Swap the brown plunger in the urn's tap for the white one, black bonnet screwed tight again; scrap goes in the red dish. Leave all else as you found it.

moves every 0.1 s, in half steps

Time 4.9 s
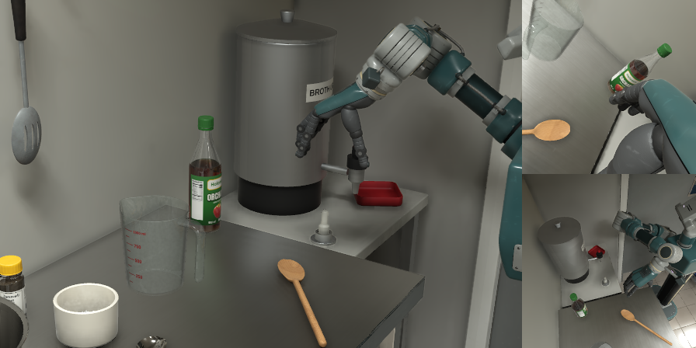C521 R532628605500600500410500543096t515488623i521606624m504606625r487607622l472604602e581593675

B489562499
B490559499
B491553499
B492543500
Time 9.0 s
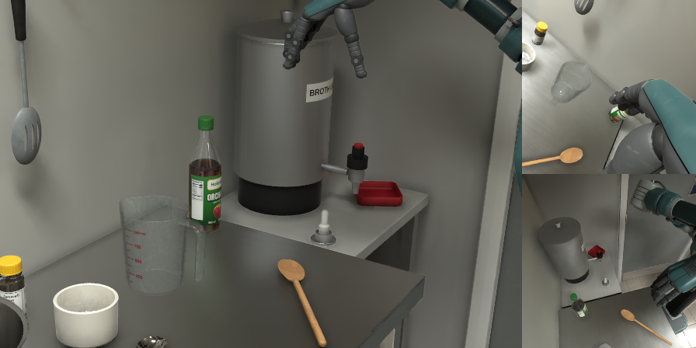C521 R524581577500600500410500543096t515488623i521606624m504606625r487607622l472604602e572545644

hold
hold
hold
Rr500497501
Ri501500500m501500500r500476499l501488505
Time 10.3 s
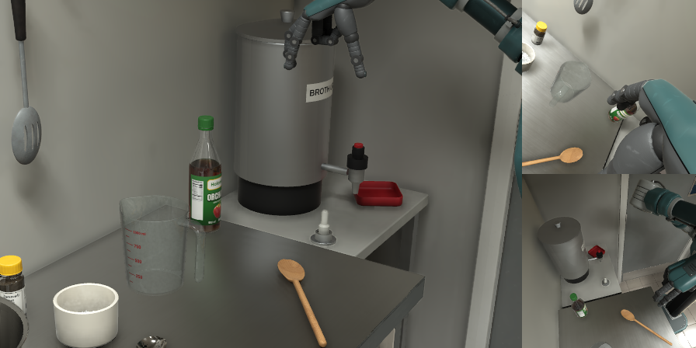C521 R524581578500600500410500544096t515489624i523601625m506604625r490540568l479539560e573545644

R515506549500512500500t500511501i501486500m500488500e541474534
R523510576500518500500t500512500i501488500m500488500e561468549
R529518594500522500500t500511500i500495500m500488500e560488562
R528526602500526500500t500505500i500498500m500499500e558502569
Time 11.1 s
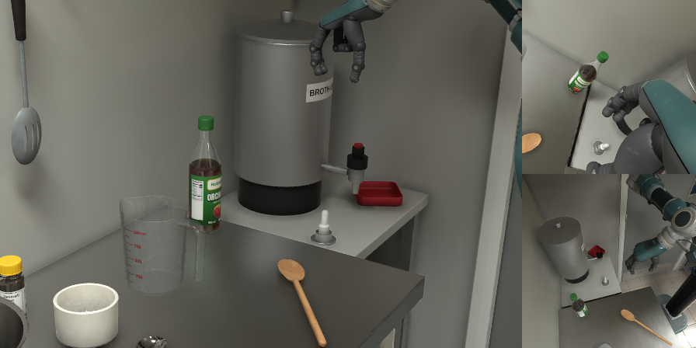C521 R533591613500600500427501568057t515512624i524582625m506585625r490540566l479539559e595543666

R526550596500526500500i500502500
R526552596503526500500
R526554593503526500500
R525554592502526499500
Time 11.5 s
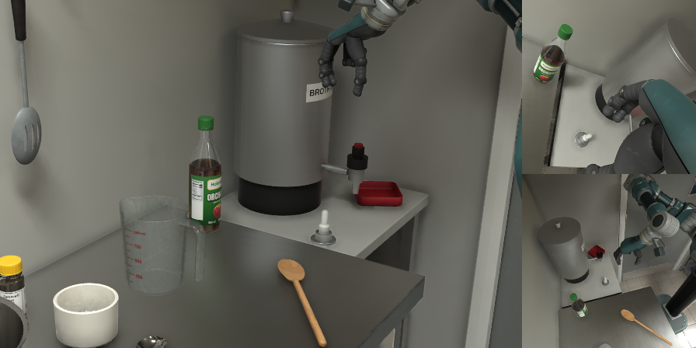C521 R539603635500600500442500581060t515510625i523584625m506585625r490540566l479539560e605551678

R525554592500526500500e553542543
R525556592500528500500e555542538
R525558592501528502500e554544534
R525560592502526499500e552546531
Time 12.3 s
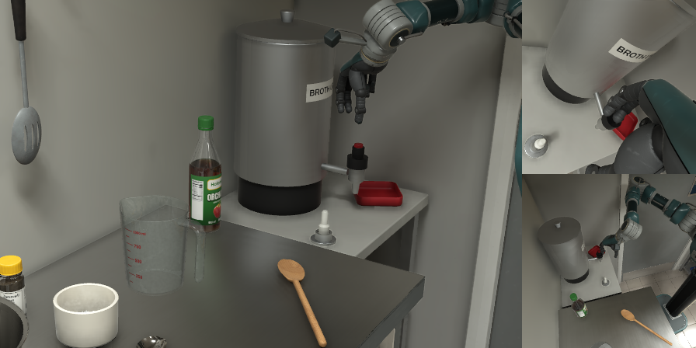C521 R549627674500600499475501597060t515510625i523584625m506585625r490540566l479539560e625569691

R525558592501526502500
R525558592502526499500
R525556592500526500500
R525552592501526502500
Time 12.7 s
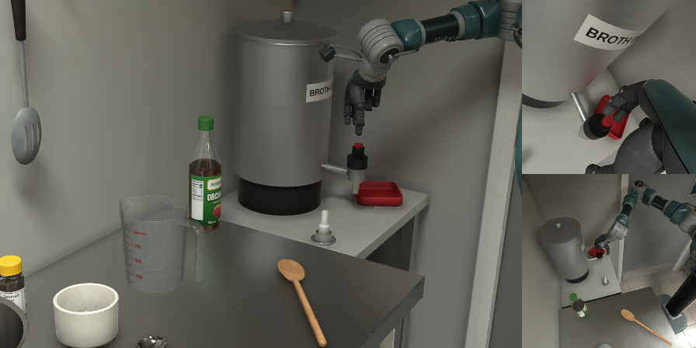C521 R553639693500600499494501600060t515510625i523584625m506585625r490540566l479539560e633577693

R525544584501524502500
R520530568503518500500
R514518547502512499500
R507506522
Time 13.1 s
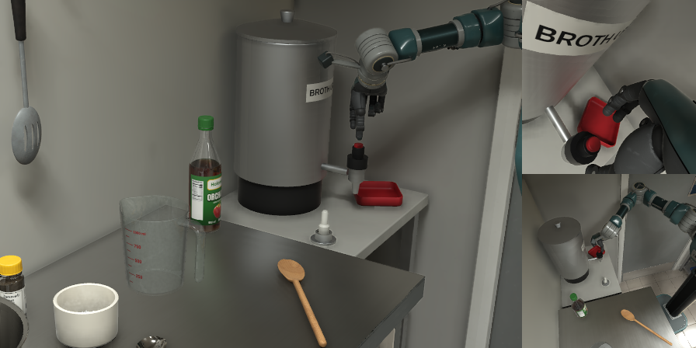C521 R557645706500600500505500600060t515510625i523584625m506585625r490540566l479539560e637581693

hold
R502498496501502502500
hold
hold
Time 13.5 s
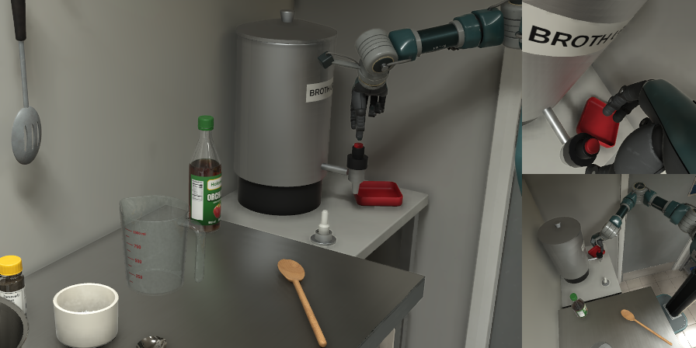C521 R557645707500600500506500600060t515510625i523584625m506585625r490540566l479539560e637581693

R500498497
hold
hold
R501496494
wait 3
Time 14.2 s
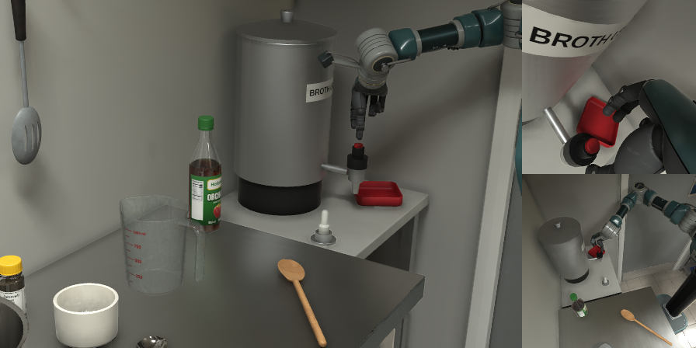C521 R557645706500600500506500600060t515510625i523584625m506585625r490540566l479539560e637581693

R502514496500512500500t500503500i500497500m500497500
R504530495500526500500t500508500i500496500r500500499l500500499
R504542495500536500500t500502500i500498500m500498500l501500500
R504544495500540500500t500507500i500496500m500496500l500500499
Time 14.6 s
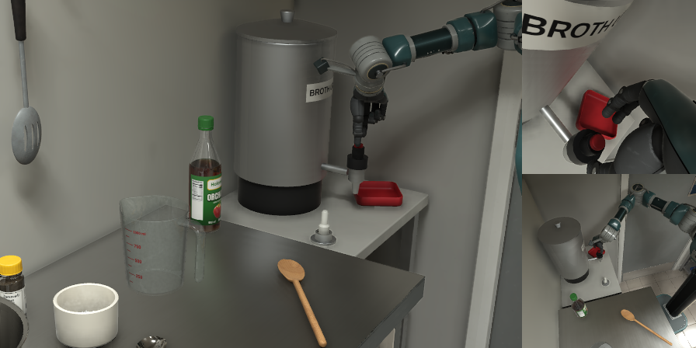C521 R557650706500600500521500598052t515515625i523581625m506582625r490540566l479539559e632582693

R505548496500538500500t500498500i501500500m500499500l501500500
R505550496500534500500i500501500
R503544498500520500500l500500501
R502534496
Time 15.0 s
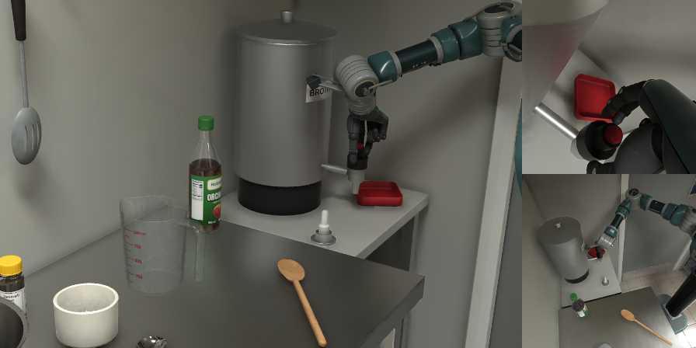C521 R558660706500600500542500591053t515513625i524581625m506581625r490540566l479539559e625585693

R502518496
hold
hold
Rt500503500i500497500m500498500
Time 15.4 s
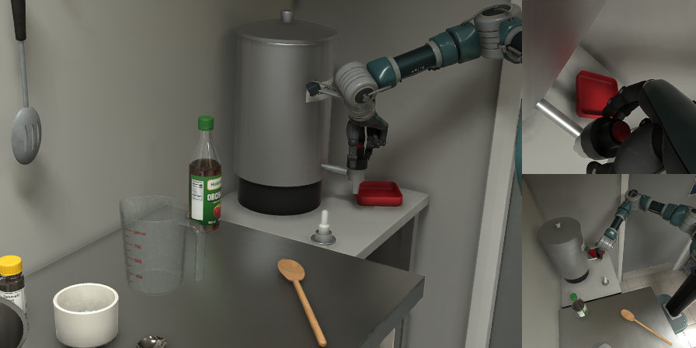C521 R558663706500600500543500591054t515513625i523581625m506581625r490540566l479539560e625586693

Rt500509500i500492500m500492500
Rt500512500i500488500m500488500
Rt500507500i500492500m500492500
Rt501511498i499495499m500497499l500500499
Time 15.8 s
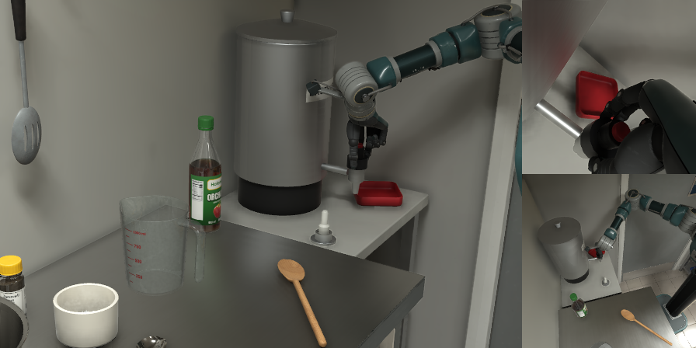C521 R558663706500600500543500591041t515518625i524574626m506574626r490540566l479539560e625586693

Rt503529492i498488497m500490496r500500497l501500497
Rt505543483i498480494m500482493
R502498499t505542483i498478494m500481493r500500497l501501497
Rt505544482i498475493m499478492r500500497l501500497
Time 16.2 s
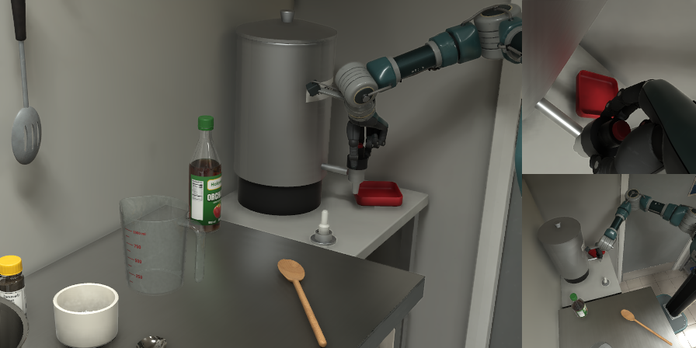C521 R558663706500600500542500591038t515521624i524575625m506574625r490540562l479540556e625586693

R500498500500490500500r500500497l500500498e508492501
R500498500500476500500t505543481r500500497l500500498
R502498499500456500500t505542482i497476493m500480492r500500497l500500498
R499498498503436500500t503541484i498477494m501482494l500501498
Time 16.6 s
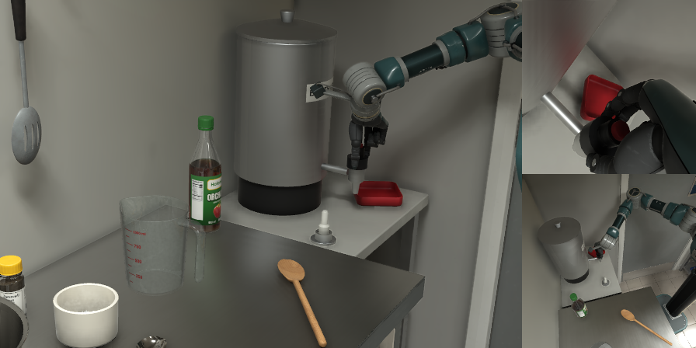C521 R558663706500600499528501596037t519521625i523575625m505571625r491540559l479539554e628585693

R497498500501418502500t499540485i498478494m501484494r499501498l500501498
R496498498501404502500t495539485
R496498498501396502500t494538485m500485494l500501499
R496498495501396502500t495537486i499479495r500501499l500501499
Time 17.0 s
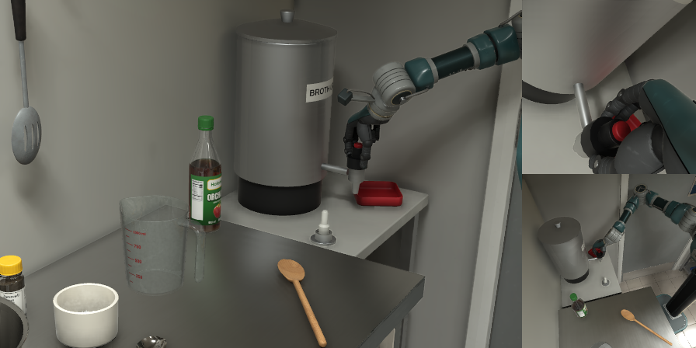C521 R558663706500600500459501591038t514521624i523574625m505573625r490541557l478541552e645586693

R499498496501400502500
R502498496501402502500t504538486r500502499
R502496496501412502500
R502498496501422502500
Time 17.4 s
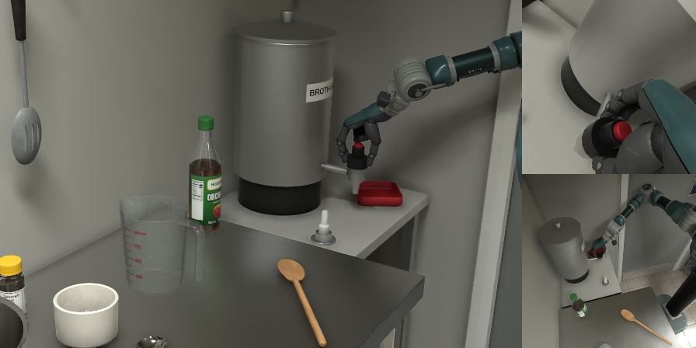C521 R558663706500600500413500548038t512521624i524574625m505573625r490542556l478541551e658589691

R499498496501432502500t506537487
R499496496501456502500
hold
hold
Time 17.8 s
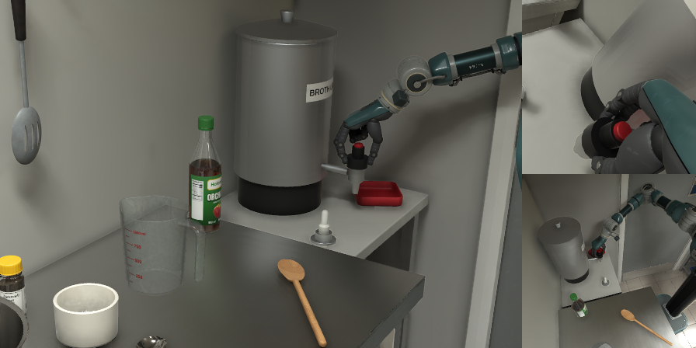C521 R558663706500600500403500525038t512521624i524574625m505573625r490543556l478541551e660589690

hold
R501498494500502500500t503519495i499490498m500491497
R501498494500504500500t501500500i500499500m500499500
R502498496500504500500t500499500i500501500m500501500
R502498496500506500500t500499500i500502500m500501500
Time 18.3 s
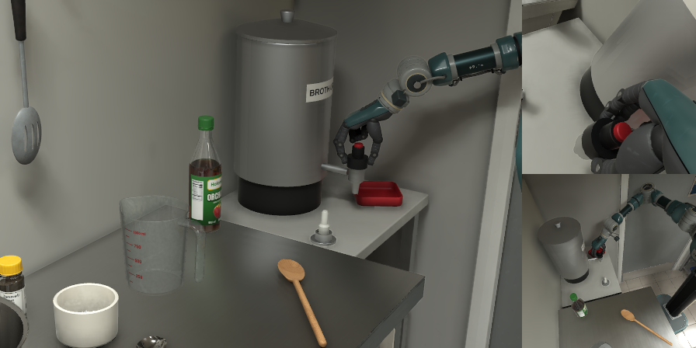C521 R558663706500600500404500527042t512518624i524575626m505574625r490543556l478541551e660589690

R502498496500510500500t500499500i500502500m500502500
R502498496502520499500t501498500i500503500m500502500
R502500496500542497500t502492500i500506500m500508500r500500503l500499501
R502500496499562498500t502495500i500504500m501506500r500499504l501498505
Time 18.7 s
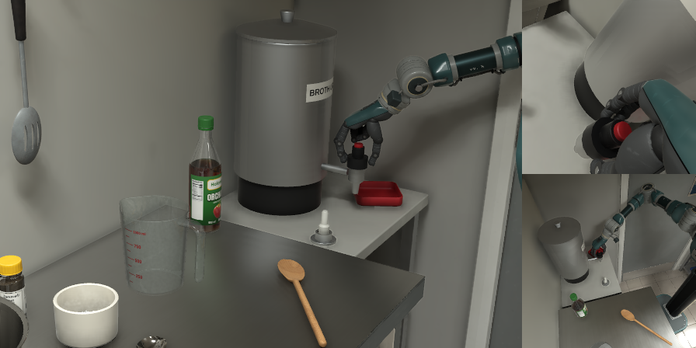C521 R558663706501600500409501541049t513515624i524579626m505578625r490543557l478541551e659589691

R500498497500576500500t502498500i500501500m501503500r500498507l500499504e475510507
R499498498501590502500m501499500
R499498498500604500500m500498500r500501503l500500502
R499496498500612500500t501501500r500500502
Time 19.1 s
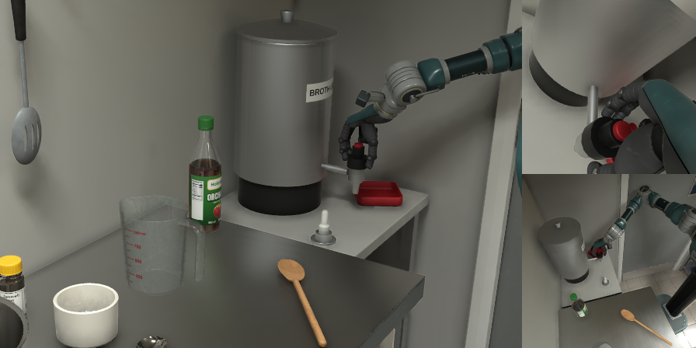C521 R558663706500600499449500586053t514513624i524580626m506581625r490541563l478540556e651590692

R500498497502618499500r500500502
R502500496500620497500l500500502
R501500494500616497500r500499501
R501500494499582498500r500499501
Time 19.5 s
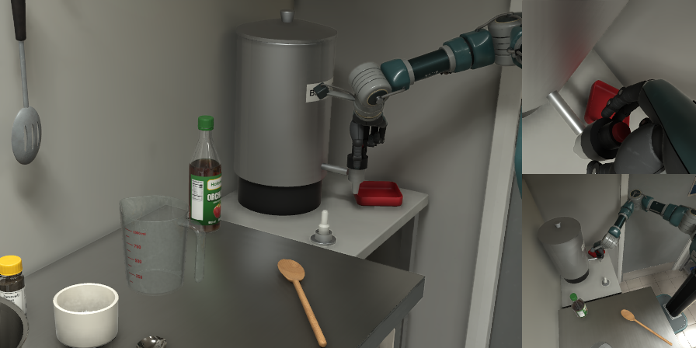C521 R558663706499600500527500596052t515514624i524580626m506580625r490541565l478540558e630590694

R502498496499538498500l501500501
hold
hold
Rl500499501
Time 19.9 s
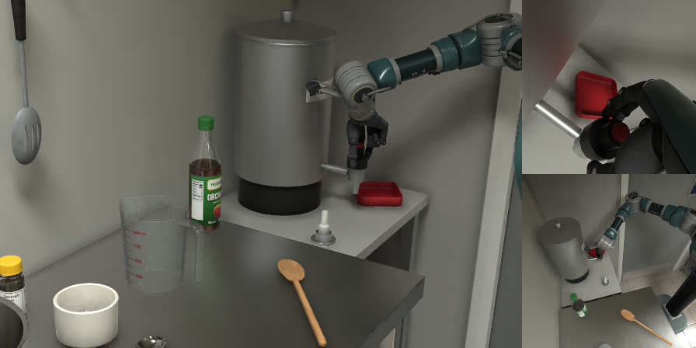C521 R558662706500600500543500590052t515514624i524580626m506580625r490540566l479540559e626590693

Rt500504500i500495500m500495500
R499500496500498500500t500510500i500490500m500490500
R500500497500492500500t500503500i500499500m500499500
R503498498500484500500t500507499i500497499m500498499r500501498l500501498
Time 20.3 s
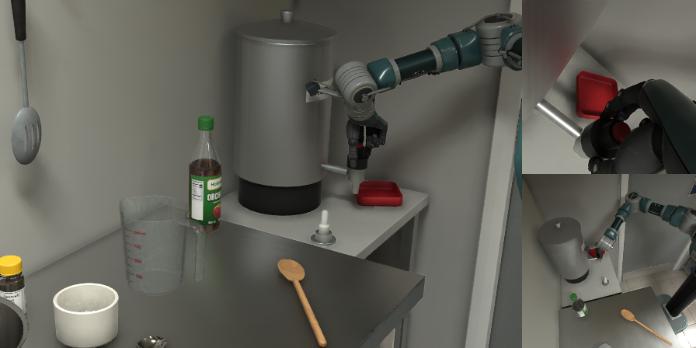C521 R558663706500600500541500591042t515518625i524575626m506575626r490540566l478539560e627590693

R502498496500464500500t501513498i499494499m500495498r500500497l501500497
R502498499500430500500t501517497i499492499m500492498r500500497l501501497e561494504
R502498499501398502500t500516497r500500497l501501497
R503498498501384502500t500517496i499490498m500491498r500500497
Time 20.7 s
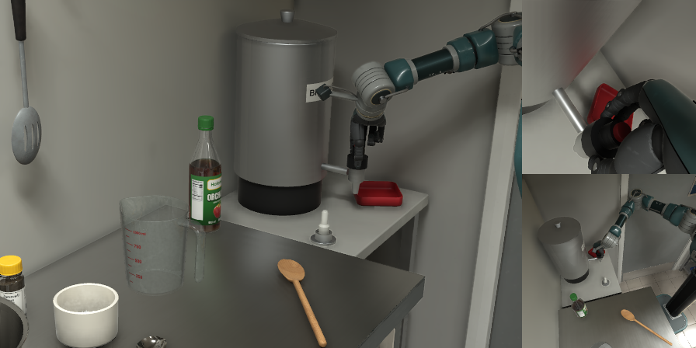C521 R558663706501600499508501600040t516519624i523575626m506574625r490540563l479540557e638589694

R502498496501384502500m500492498r500500497l500500498
R500498497501388502500r500500497l500500498
R500498497501394502500l500500498
R502498496501408502500r500501497l500501498
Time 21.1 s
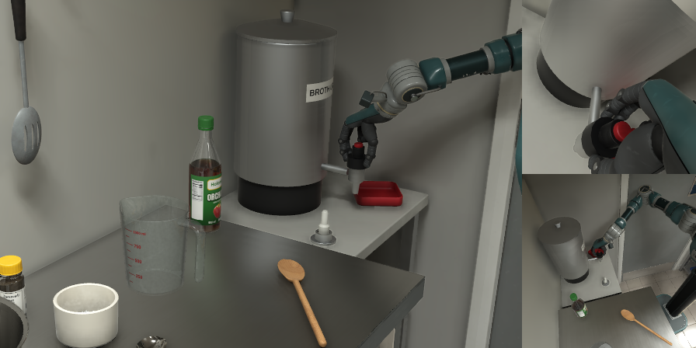C521 R558663706501600500434500575040t516520624i523575625m506574625r490540559l479540554e656591691

R502498496500422503500
R502498496498430501500
R500498497498448501500r499501499l500501498
R499498496500474503500
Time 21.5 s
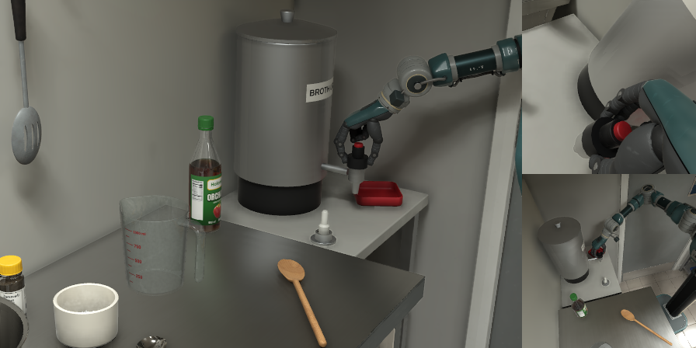C521 R558663706500600500405500531040t516520624i523575625m506575625r490541557l478541552e660591690

hold
R499498496500500500500t500517497r500502499
hold
hold
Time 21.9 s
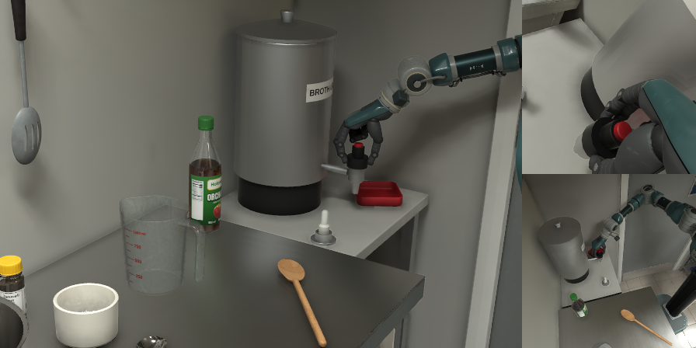C521 R558663706500600500403500525040t515520624i523574625m506574625r490543556l478542551e660591690

R502498496t500512498i500494499m500494499
R502498496500504500500t500504500i500498500m500498500r500499500
R502498496500512500500t500499500i500501500m500501500
R502500496500524500500t500499500i500501500m500501500
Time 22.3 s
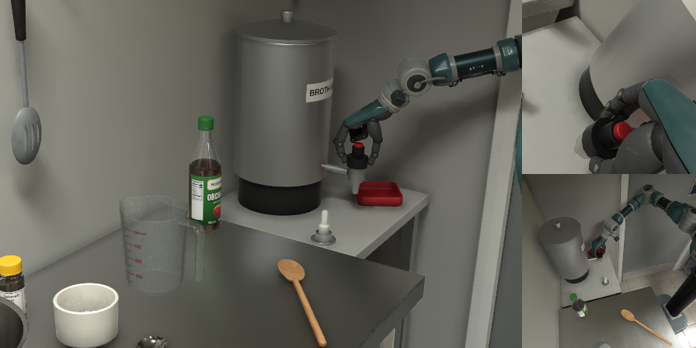C521 R558663706500600500405500530043t514518624i524576626m506576626r490542556l478542550e660591690

R502500496500544500500t501498500i500502500m500502500
R502500496500564500500t501498500i500503500m500502500
R500498497500576500500t501497500i499504500m500503500
R500498500500590500500t500497500e451496515
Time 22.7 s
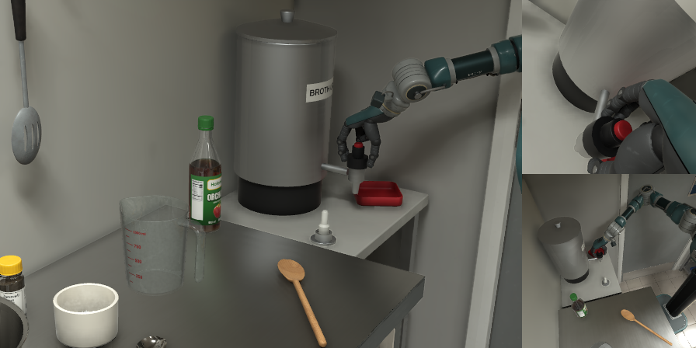C521 R558663706500600500422500563048t515516624i524579626m506579626r490542556l478542550e658591691

R499498498500604500500i500501500r500498502l501498502
R498498497500614500500r500498506l501498505
R499500496500616500500r500499505l500499504e394496513
R500500497500618497500l500499503
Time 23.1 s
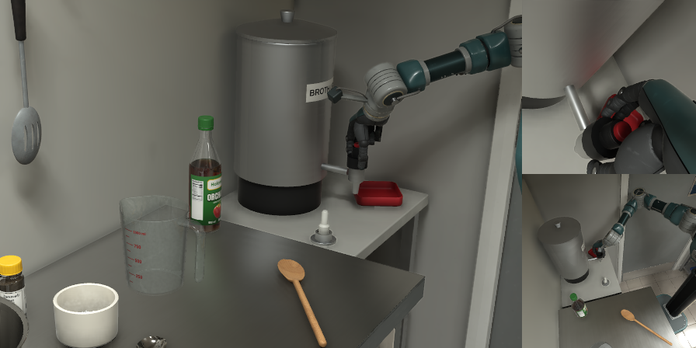C521 R558663706499600500487500599051t515514624i524580626m506580626r490540561l479540554e641590694

R502498496500616497500r500500502l500499504
R502498493499582498500r500500502l501499504
R502498496499538498500r500500502
R505498496499510498500r500500502
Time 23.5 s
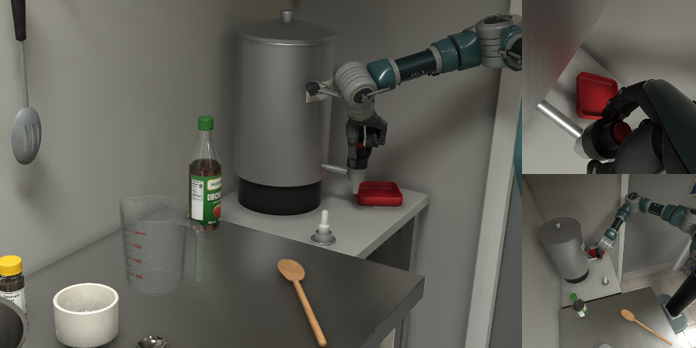C521 R558663706500600500543500590051t515514624i524580626m506580626r490540564l479539559e627591693

Rr500500502l500500501
Rr500500502
R499500498t500505500i500495500m500495500
R499500498500496500500t500510500i500490500m500489500
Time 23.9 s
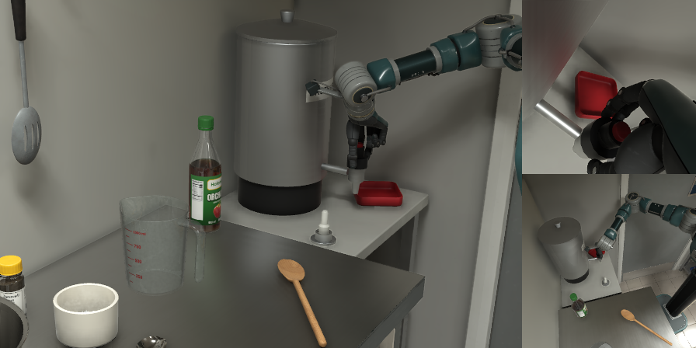C521 R558663706500600500543500590046t515517624i524577626m506577626r490540566l479539560e626591693

R500500497500492500500t500503500i500499500m500498500
R502498496500486500500t500508498i500497499m500497498r500500498l500501498
R502498496500466500500t501515497i499494499m500495498r500500497l501500497
R502498499500428500500t500517497i499491499m500493498l501500497
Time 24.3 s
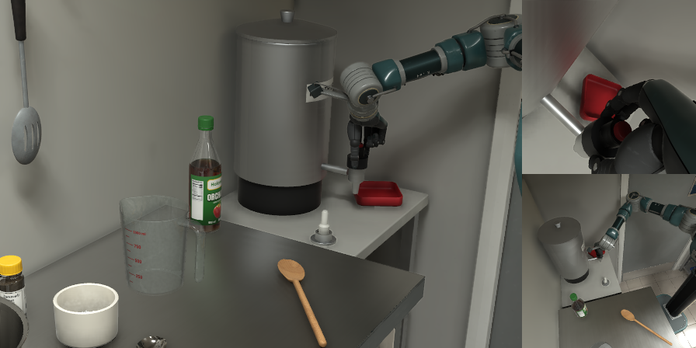C521 R558663706501600500526500597040t516520624i524576625m506575625r490540563l479539557e629591694

R502498499501398502500t500516497i499490498m500492498r500500497l501501497
R502498499501384502500t501517497m500491498r500500497l501501497
R500498497501384502500
R500498497501388502500m500492498r500500497l500500498
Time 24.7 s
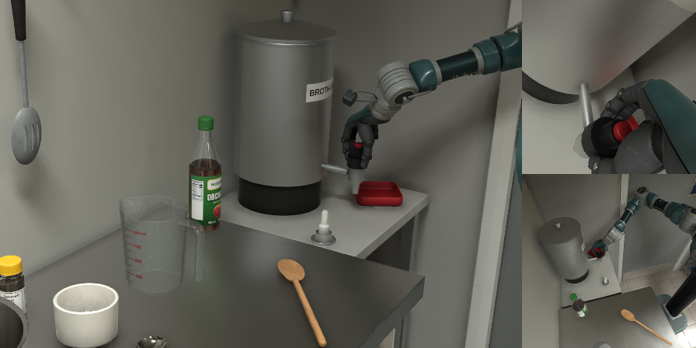C521 R558663706501600500450500587040t516520624i524575625m506574625r490540560l479540554e648591693

R502498496500394500500
R502498496498408501500t500517497r500501497l500500498
R501498494500422503500
R501498494500430503500
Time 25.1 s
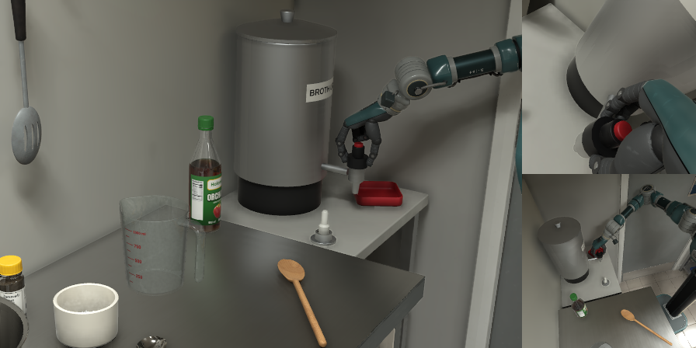C521 R558663706501600501409500541040t515521624i524575625m505575625r490541557l479540552e660591690

R499498496500448503500r499501499l500501499
R499498496498474501500
hold
R499498496500498500500m501491498r500501499l500501499
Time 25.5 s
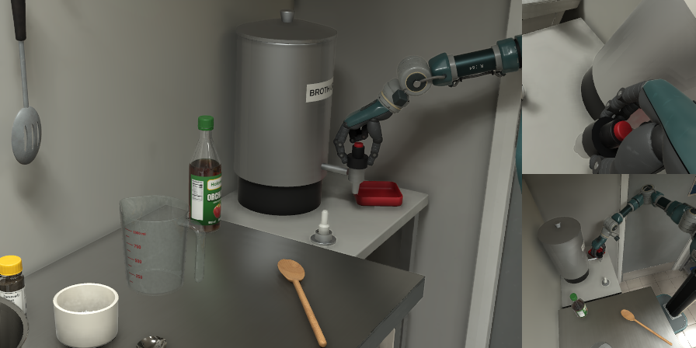C521 R558663706500600500403500525040t515521624i524575625m505575625r490542556l478541551e660591690

hold
hold
R501498494500502500500t501512497i499493499m500494498
R501498494500506500500t500503500i500498500m500498500
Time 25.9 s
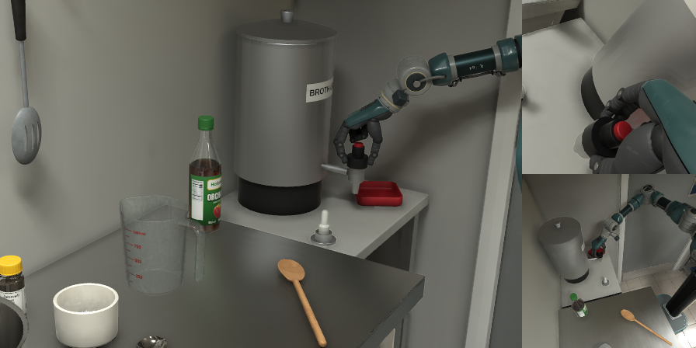C521 R558663706500600500403500525040t515520624i524575625m506575625r490542556l478542551e660591690

R499498496501514502500t500499500i500501500m500501500
R502498496501524502500t501499500i500502500m500501500
R502500496500544500500t501499500i500503500m500502500
R502500496499562498500t501498500i500503500m500502500
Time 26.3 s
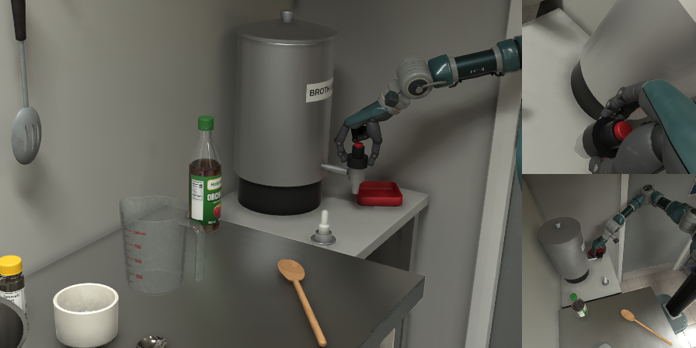C521 R558663706500600500411500546045t514518625i524578625m506577626r490542556l478542551e660591690

R500500497500576500500t500496500i500504500m500504500
R500498500500590500500i500501500
R499498498500604500500t500497500m500501500r500499502l500499502
R500500497500614500500t501498500r500499504l500499503
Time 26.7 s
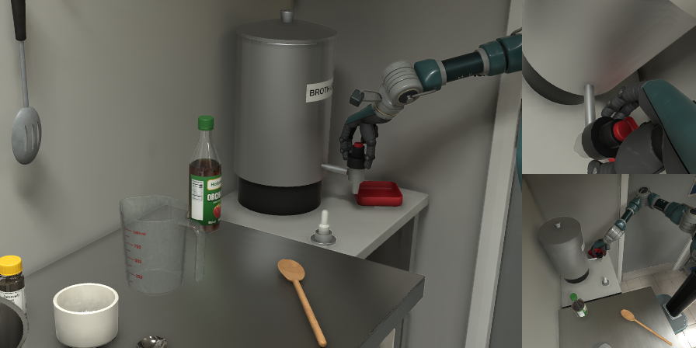C521 R558663706500600500457500590051t514514625i524580625m506580626r490542557l478541552e651592692

R500498497500618500500t501499500r500497505l501498506e394490513
R502500496499618498500r500499506l500499504
R502496499500616497500l500500502
R504500495500582497500r500501503l500500502
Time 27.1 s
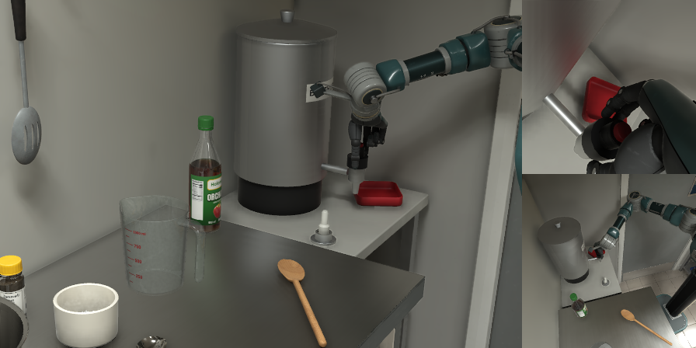C521 R558663706499600500535500594051t515514625i524579625m506580626r490540563l478540556e631591694

R502498496500538497500r500500502
Rr500500502
Rl501500502
Rr500500501
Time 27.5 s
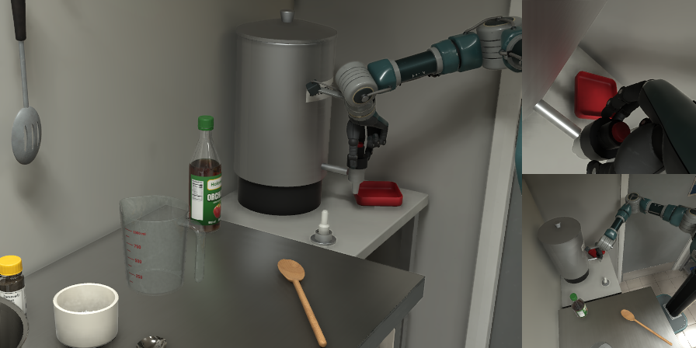C521 R558663706500600500543500591051t515514625i524579625m506580626r490540565l479540559e627592693

Rt500505500i500496500m500495500l501499501
R499498496500498500500t500510500i500490500m500489500
R500498497500494500500t500503499i499499500m500498499
R502498499500486500500t500507499i499497500m500498499r500500499l500500499
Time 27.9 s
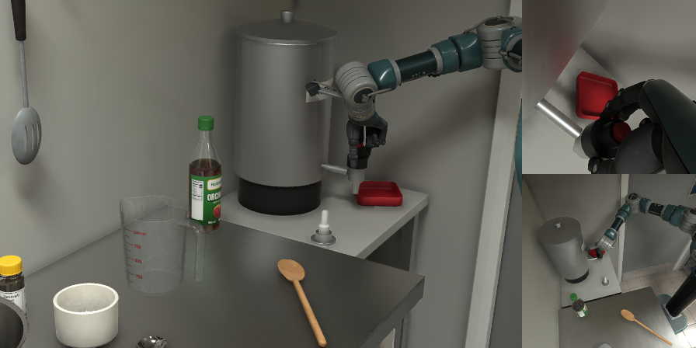C521 R558663706500600500540500592043t515518624i524576625m506575625r490540566l479539559e627592693

R500498497500464500500t501514498i499494499m500496498r500500497l500500498
R502498499501428502500t501517497i499492499m500493498l501500497
R503498498500398503500r500500497
R503498498501384502500t501517496i500490498m500491498r500500497l501501497
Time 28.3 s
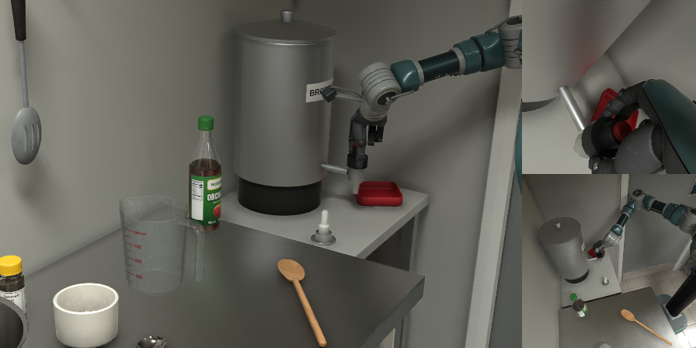C521 R558663706500600500488500599040t516520624i523575625m506574625r490540562l480539556e638591694

R500498497500384500500r500500497
R500498497500388500500r500500497l500500498
R499498496500396500500r500500497l500500498
R501498494500408503500
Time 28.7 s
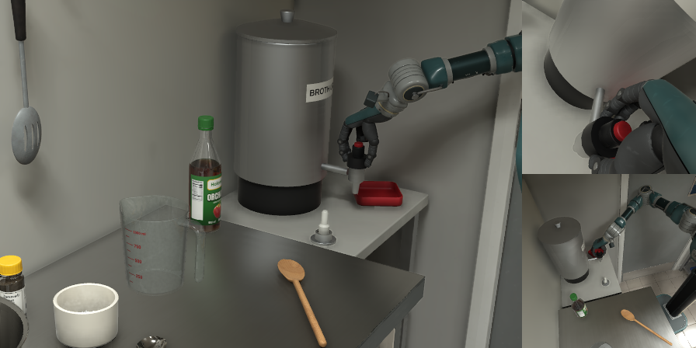C521 R558663706501600500423501564039t515520624i524575625m506574625r490540559l479540553e656591691

R501498494500420503500
R501498494498426501500r500501498l500501499
R501496494498448501500
R501496494500476503500
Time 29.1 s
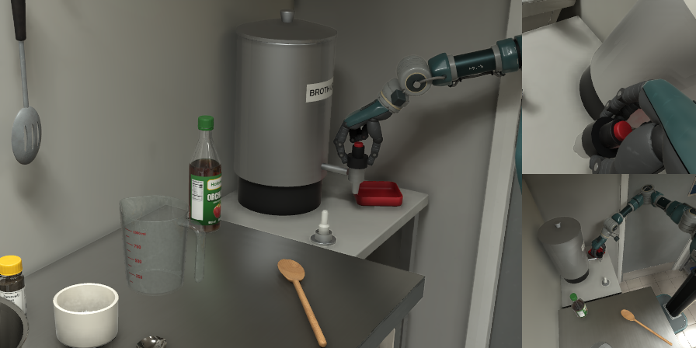C521 R558663706500600500403500526039t515520624i524575625m506574625r491541557l479541552e660591690

Rr499501499l500501499
hold
hold
R501498494499502498500t501511498i499494499m500494498r500501500
R501498494499504498500t500503500i500498500m500499500r501500500
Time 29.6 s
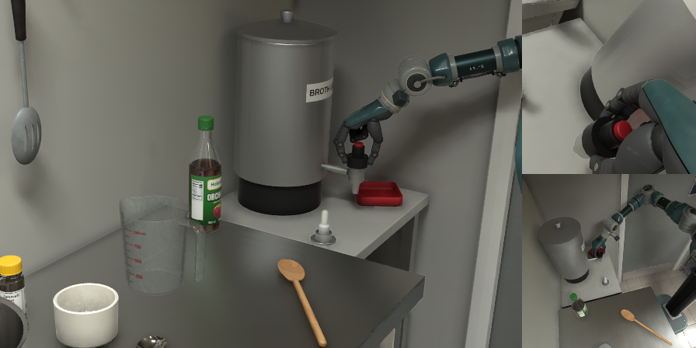C521 R558663706500600500403500526040t515520624i524575625m506574625r490542556l478541551e661591690

R499496496500512500500t500499500i500501500m500501500
R501498494500524500500t500499500i500501500m500501500r500499500
R501500494499546498500t501498500i500502500m500502500
R502500496499564498500t501498500i500503500m500502500
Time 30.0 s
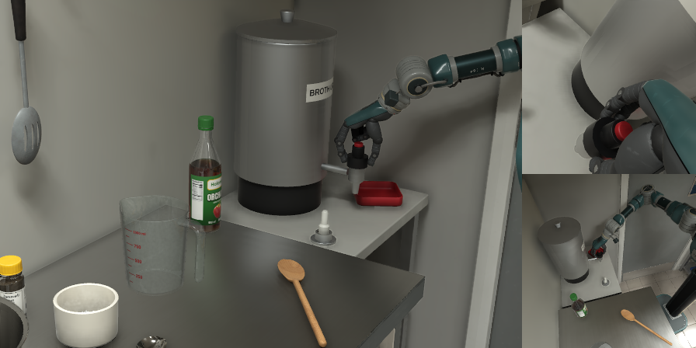C521 R558662706500600500409500541044t514518624i524577625m506577626r490541556l478541551e660591690

R502500499500576500500t501497500i500504500m500503500
R500498500500590500500i500502500e454498513
R499498498500604500500t500498500r500500501l500499501
R498498497500614500500r500498503l500500503e408496518
